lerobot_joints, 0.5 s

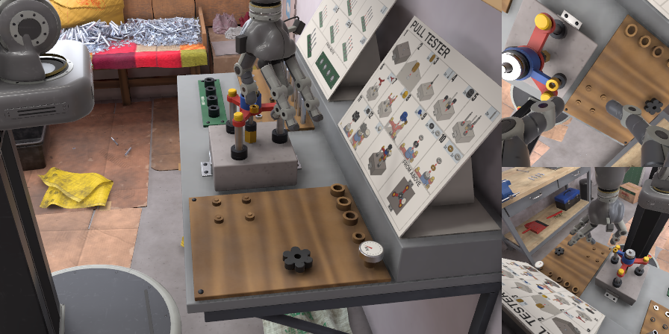R joints -12 22 -39 114 3 59 14, 503 -167 219, -1 1 -100, 39 -92 -1, 56, tips 0 -41 176, 30 124 158, 0 39 179, -30 124 158. Torso joints 777. Camera 220 -1124 716, 22 81 -55, 97 -26 0
{"j1.pos": -12.0, "j2.pos": 22.0, "j3.pos": -39.4, "j4.pos": 114.3, "j5.pos": 2.8, "j6.pos": 59.0, "j7.pos": 13.6, "grip.pos": 37, "thumb_x.pos": 0.0, "thumb_y.pos": -40.9, "thumb_z.pos": 176.1, "index_x.pos": 30.3, "index_y.pos": 123.7, "index_z.pos": 157.7, "middle_x.pos": 0.0, "middle_y.pos": 38.8, "middle_z.pos": 178.6, "ring_x.pos": -30.3, "ring_y.pos": 123.5, "ring_z.pos": 157.7, "t1.pos": 776.7}

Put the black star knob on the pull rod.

{"j1.pos": 12.0, "j2.pos": 29.6, "j3.pos": -24.7, "j4.pos": 109.0, "j5.pos": 4.0, "j6.pos": 52.1, "j7.pos": -40.5, "grip.pos": 37, "thumb_x.pos": 0.0, "thumb_y.pos": -41.5, "thumb_z.pos": 176.1, "index_x.pos": 30.3, "index_y.pos": 124.2, "index_z.pos": 157.0, "middle_x.pos": 0.0, "middle_y.pos": 39.0, "middle_z.pos": 178.5, "ring_x.pos": -30.3, "ring_y.pos": 124.2, "ring_z.pos": 156.9, "t1.pos": 776.7}
